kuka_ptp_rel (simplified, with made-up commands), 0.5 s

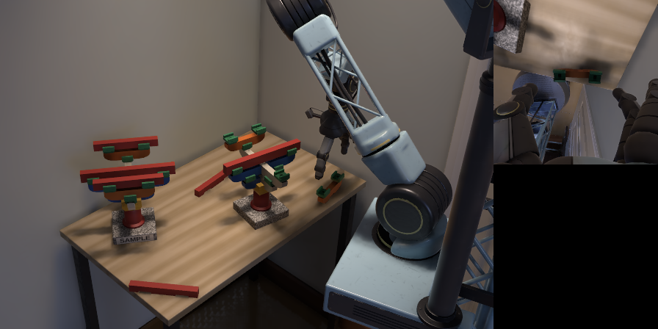R joints 7 41 -56 124 52 44 -1, 383 -413 137, 0 1 -100, -13 -99 -1, 142, tips 0 -84 176, 30 125 157, 0 82 178, -30 123 158. Torso joints 469. Camera -102 1186 1226, 36 -74 -56, -89 -45 1

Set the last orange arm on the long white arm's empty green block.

PTP_REL {A1 4.51, A2 3.68, A3 5.71, A4 -0.25, A5 5.64, A6 -3.97, A7 -4.85}
GRIP(142.2)
